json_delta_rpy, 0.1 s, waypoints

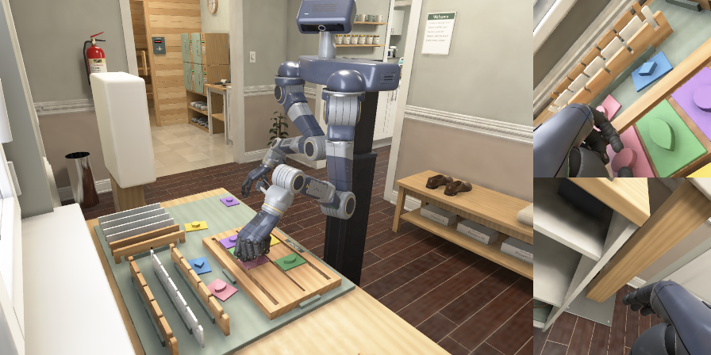R 211 -240 786, 0 0 -100, 100 0 0, 96, tips 15 -12 123, 21 106 124, 4 106 125, -13 107 122, -28 104 102. L 429 405 899, -2 11 -99, -96 -27 -1, 8, tips 18 -29 107, 18 -62 108, 7 -44 67, -10 -41 60, -21 -40 55. Base. Camera 656 1145 1448, -31 -87 -37, -94 33 1

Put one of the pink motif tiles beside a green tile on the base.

{"right": {"position": {"x": 0.0, "y": -0.1, "z": 0.1}, "rotation": {"roll": 0.2, "pitch": -0.2, "yaw": 0.0}}, "left": {"position": {"x": -0.3, "y": 0.1, "z": 0.1}, "grip": 0.06, "thumb": {"thumb_x": -0.2, "thumb_y": -1.4, "thumb_z": -1.1}, "index": {"index_x": 0.6, "index_y": 3.9, "index_z": -1.5}, "middle": {"middle_x": 0.0, "middle_y": 0.0, "middle_z": -0.1}, "ring": {"ring_x": -0.1, "ring_y": -0.2, "ring_z": 0.5}, "little": {"little_x": 0.0, "little_y": 0.0, "little_z": -1.0}}, "base": {"forward": 0.4, "left": -0.3, "turn_left": 0.0}}
